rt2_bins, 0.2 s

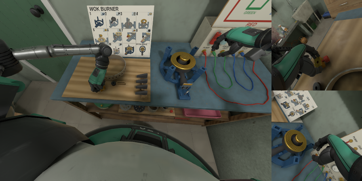R 537 -257 222, 34 -3 -94, 77 59 26, 20, tips 15 30 124, 24 65 126, 6 64 126, -10 40 66, -21 39 59. L 320 306 41, -6 0 -100, 93 -36 -6, 32, tips 15 -22 124, 24 -69 125, 6 -70 125, -10 -40 65, -21 -39 59. Base. Head 14 57. Camera 105 17 512, 45 13 -88, 24 -97 -2

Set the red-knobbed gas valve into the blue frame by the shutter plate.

0 128 128 128 128 128 128 203 128 128 128 128 128 128 128 128 128 128 128 128 128 128 128 129 119 141 128 127 138 211 128 121 125 128 131 127 128 132 127 128 128 127 128 128 127 128 128 128 128 128
